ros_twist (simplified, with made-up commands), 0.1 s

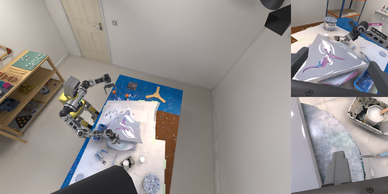R 703 -295 946, 52 -13 -85, 2 -99 16, 0. L 448 161 1218, 59 -75 -29, -79 -62 1, 110. Base. Camera 986 -613 2489, -9 55 -83, 96 27 7

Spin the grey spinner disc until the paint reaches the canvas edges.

right_twist: {linear: {x: -0.013, y: 0.026, z: -0.179}, angular: {x: 0.06, y: 0.02, z: 0.00}}
right_gripper: {position: 0.000}
left_twist: {linear: {x: 0.000, y: 0.000, z: 0.000}, angular: {x: 0.00, y: 0.00, z: 0.00}}
left_gripper: {position: 0.110}
cmd_vel: {linear: {x: 0.000, y: 0.000}, angular: {z: 0.00}}
